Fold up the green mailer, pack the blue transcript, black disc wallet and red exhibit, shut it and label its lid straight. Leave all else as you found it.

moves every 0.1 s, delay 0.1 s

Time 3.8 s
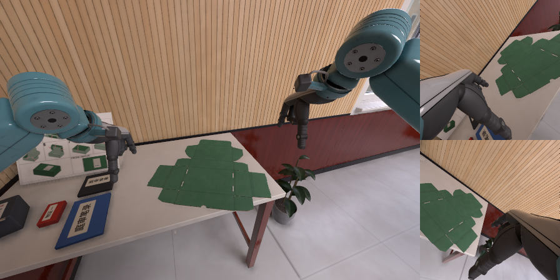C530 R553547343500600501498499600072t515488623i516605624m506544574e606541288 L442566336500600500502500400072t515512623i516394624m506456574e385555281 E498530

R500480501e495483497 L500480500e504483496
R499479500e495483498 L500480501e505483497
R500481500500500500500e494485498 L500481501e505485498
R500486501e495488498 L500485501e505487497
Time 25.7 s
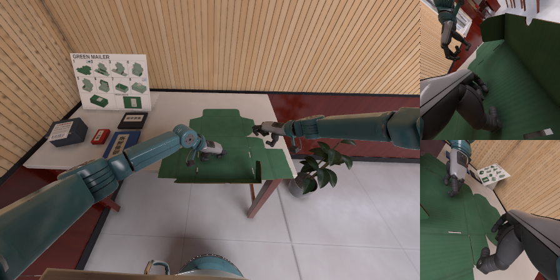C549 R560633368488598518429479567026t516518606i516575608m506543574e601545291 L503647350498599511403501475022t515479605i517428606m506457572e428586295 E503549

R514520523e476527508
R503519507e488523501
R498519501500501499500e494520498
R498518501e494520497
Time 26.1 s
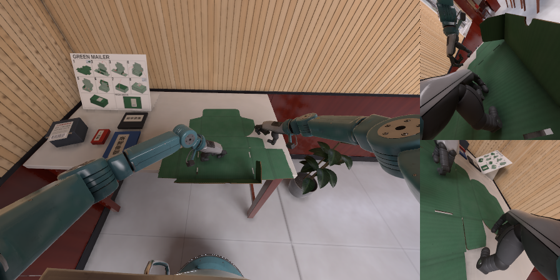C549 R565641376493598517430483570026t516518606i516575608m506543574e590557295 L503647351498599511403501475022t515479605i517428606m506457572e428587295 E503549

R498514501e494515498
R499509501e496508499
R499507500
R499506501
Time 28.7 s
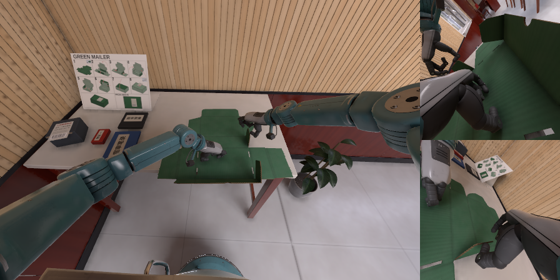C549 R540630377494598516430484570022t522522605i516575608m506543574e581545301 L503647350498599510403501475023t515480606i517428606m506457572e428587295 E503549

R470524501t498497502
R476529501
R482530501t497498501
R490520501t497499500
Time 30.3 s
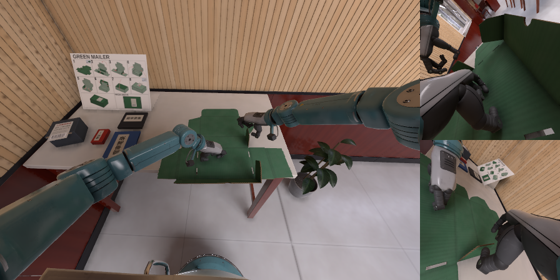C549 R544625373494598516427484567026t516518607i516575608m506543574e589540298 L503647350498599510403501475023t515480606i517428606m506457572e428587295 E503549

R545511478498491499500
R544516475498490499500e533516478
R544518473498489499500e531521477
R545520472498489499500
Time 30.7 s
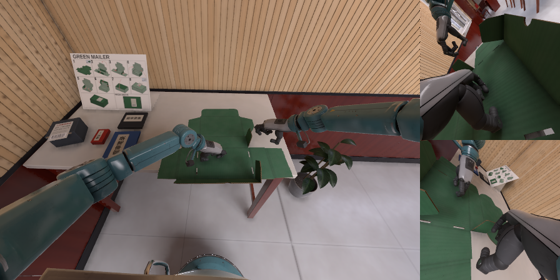C549 R563629363493599513419486557026t516518607i516575608m506543574e603543290 L503647350498599510403501475023t515480606i517428606m506457572e428587295 E503549

R544519473498489499500
R540520474498489499500
R524520484498493500500
R507519496
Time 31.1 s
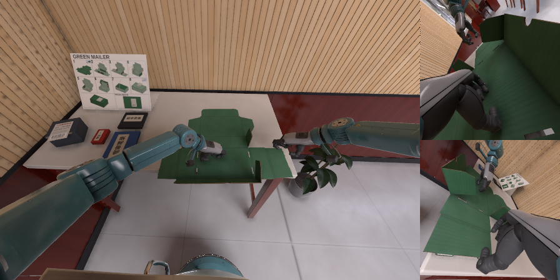C549 R582637350492599510411489543026t516518607i516575608m506543574e612550281 L503647350498599511403501475023t515480606i517428606m506457572e428587295 E503549

R498519501
R497518501
R498513501
R499508502
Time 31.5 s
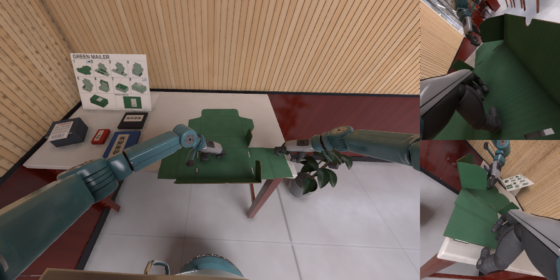C549 R583645349492599509410489541026t516518607i516575608m506543574e609558282 L503647350498599510403501475023t515480606i517428606m506457572e428587295 E503549

R499506502
R498506501
R496504501
R493504500t500501500
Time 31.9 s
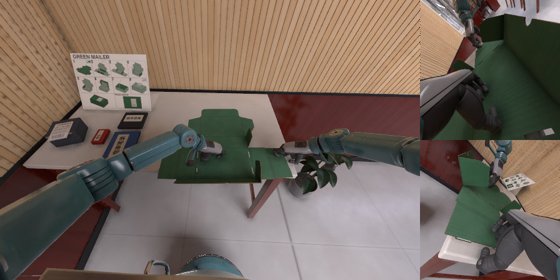C549 R583647349492599509410489542026t516518606i516575608m506543574e608559283 L503647351498599511403501475023t515480606i517428606m506457572e428587295 E503549

R491504500
R492504500
R494503500
hold
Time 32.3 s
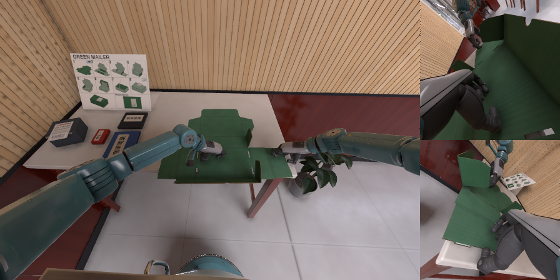C549 R581647349493599509410489542026t515518606i516575608m506543574e608558283 L503647351498599511403501475023t515480606i517428606m506457572e428587295 E503549

hold
R494500500t502501500
R492497500
R492493500
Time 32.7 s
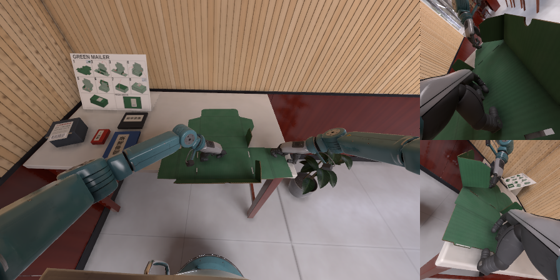C549 R580646349493599509410490542027t515517607i516575608m506543574e608557283 L503647350498599510403501475023t515480606i517428606m506457572e428587295 E503549

R493491500t503503499
R491488501t504504498
R490486501
R488485500t505506497
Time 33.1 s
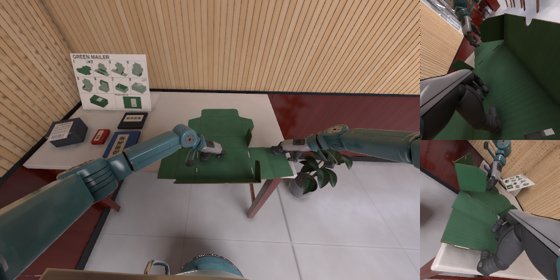C549 R579641349493599509410489542029t515515608i516575608m506543574e610553282 L503647350498599510403500475023t515480606i517428606m506457572e427587295 E503549

R487485500
R482481500t505506497
R477477500t504506497
R475477499e503483499
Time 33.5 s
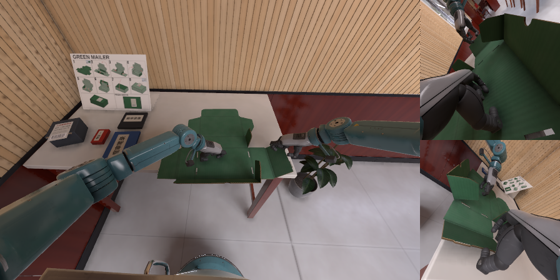C549 R575633349492599509410489541026t517519606i516575608m506543574e612548282 L503647351498599511403501475023t515480606i517428606m506457572e427587295 E503549

R478478500e503487498
R480477501t498498502e501485499
R478478501t497496502e498484502
R475481501e497486502
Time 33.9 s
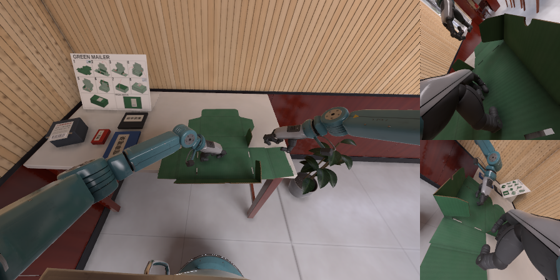C549 R565623349492599509410489542023t518521605i516575608m506543574e613541282 L503647351498599511403501475023t515480606i517428606m506457572e428587295 E503549

R474484501e495488504
R473489501
R473494500
R482498500
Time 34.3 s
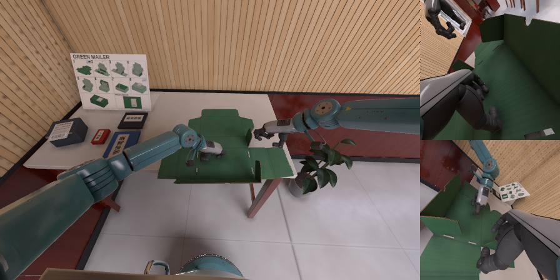C549 R554617349492599509410489542026t516519606i516575608m506543574e610535284 L503647350498599510403501475023t515480606i517428606m506457572e428587295 E503549

hold
hold
hold
hold
hold
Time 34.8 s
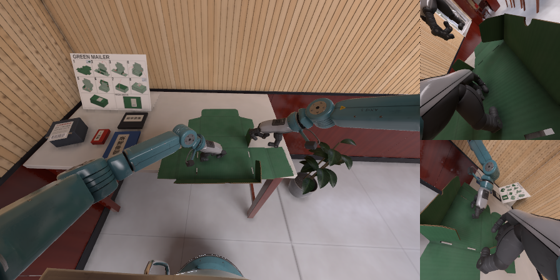C549 R551616349492599509410489542026t516519606i516575608m506543574e608534285 L503647350498599510403501475023t515480606i517428606m506457572e428587295 E503549

R507496502
R514493502
R523503501
R530517501
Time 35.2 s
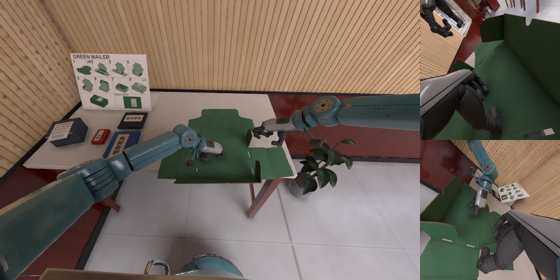C549 R556615349492599509410489542026t516519606i516575608m506543574e611534283 L503647350498599511403501475023t515480606i517428606m506457572e428587295 E503549

R533524501
R533526501
R534529501
R536531501
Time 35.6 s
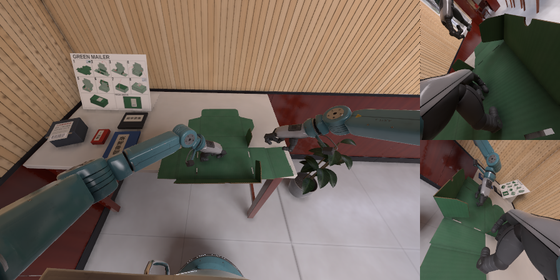C549 R571626349492599509410489542026t516519606i516575608m506543574e614544280 L503647350498599510403501475023t515480606i517428606m506457572e428587295 E503549

R536531501
R533531501
R520527501
R506522501
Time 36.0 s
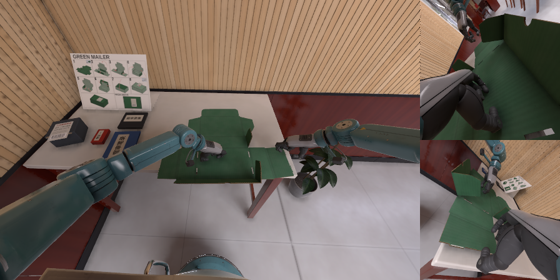C549 R583638348491599509410489542026t516519606i516575608m506543574e614553278 L503647350498599510403501475023t515480606i517428606m506457572e428587295 E503549

R498519502
R497517501
R498513501
R499508501
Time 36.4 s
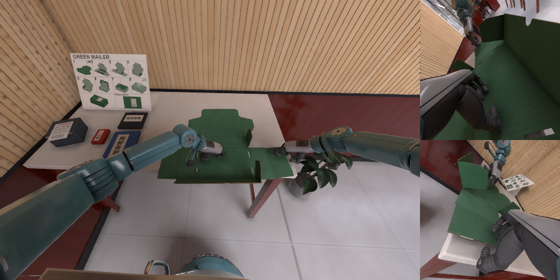C549 R583645348492599509410489541026t516519606i516575608m506543574e611559280 L503647350498599510403501475023t515480606i517428606m506457572e428587295 E503549

R499506501
R498506501
R496505501i500501500
R493504501
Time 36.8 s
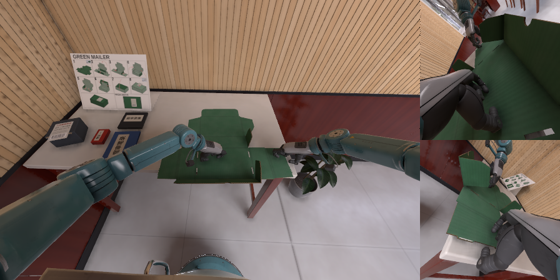C549 R582647349492599509410489542026t516519606i516575608m506543574e610561280 L503647351498599511403501475023t515480606i517428606m506457572e428587295 E503549

R491503501500500500500
R491503500
R494503500
hold
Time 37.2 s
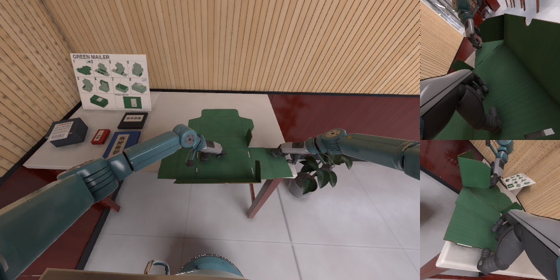C549 R580647349492599509410489542027t515518607i516576608m506543574e610560281 L503647351498599511403501475023t515480606i517428606m506457572e428587295 E503549

Rt502501500
Rt503501500
R495503500
R494500500
R493497500t503502500
R492494500
R492491500
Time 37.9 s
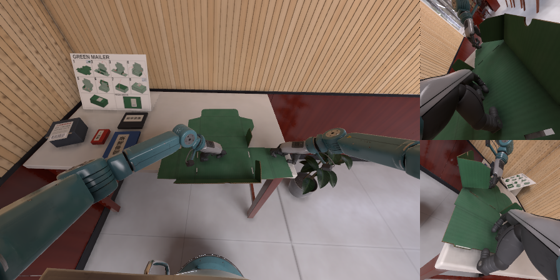C549 R579646349492599509410489542028t515517607i516576608m506543574e610559280 L503647350498599510403500475023t515480606i517428606m506457572e428587295 E503549

R491488500t504504498
R490487500
R489486500t505505498
R487486500t504505498
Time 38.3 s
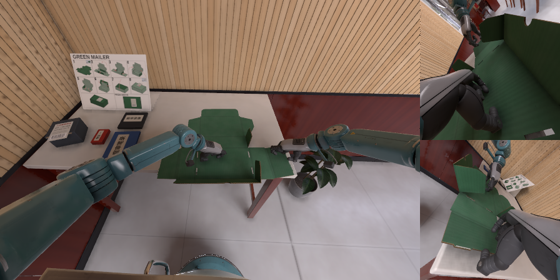C549 R578641349493599510410489542028t515516607i516576608m506543574e612555280 L503647351498599510403500475023t515480606i517428606m506457572e427587295 E503549

R483482500t504505498
R479478500
R477477500
R479477500
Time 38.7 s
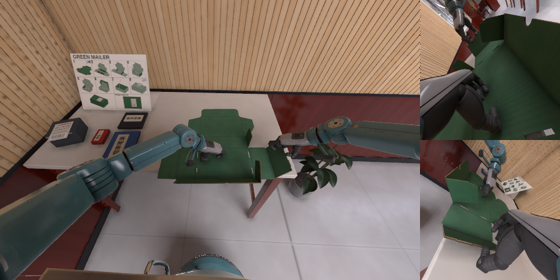C549 R572631349492599509410489541024t518521605i516576608m506543574e614547280 L503647350498599510403501475023t515480606i517428606m506457572e428587295 E503549

R479478500
R477479501t501500501
R475481501t500499501
R474483501
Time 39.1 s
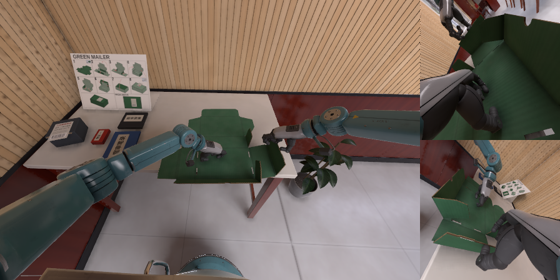C549 R564622349492599509410489542023t519521605i516576608m506543574e613541281 L503647350498599510403501475023t515480606i517428606m506457572e428587295 E503549

R472488501t499499500
R473493501t499499500
R482498501
Rt499499501
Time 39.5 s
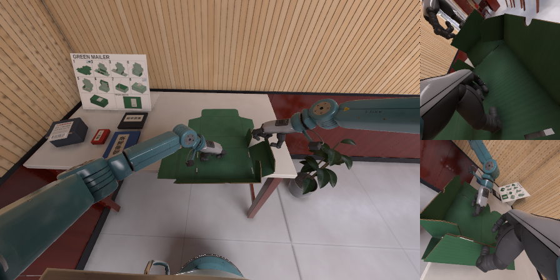C549 R551616349492599509410489542025t517519606i516576608m506543574e608534285 L503647350498599510403501475023t515480606i517428606m506457572e428587295 E503549

hold
hold
Rt499500500
R511500501
